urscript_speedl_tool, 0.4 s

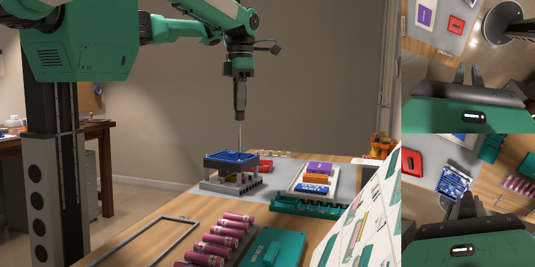R 101 64 903, -1 100 1, 11 1 -99, 29. L 107 -133 1275, -1 100 -1, -98 0 18, 18. Base. Camera 309, 0 15 99, 100 1 0

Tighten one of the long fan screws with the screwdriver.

speedl(in_tool([0.000, -0.001, 0.017, 0.00, 0.01, 0.76]), a=5) # right
rq_move(255) # right
speedl(in_tool([0.000, 0.000, 0.000, 0.00, 0.00, 0.00]), a=5) # left
rq_move(214) # left
set_base([0.000, 0.000, 0.000])
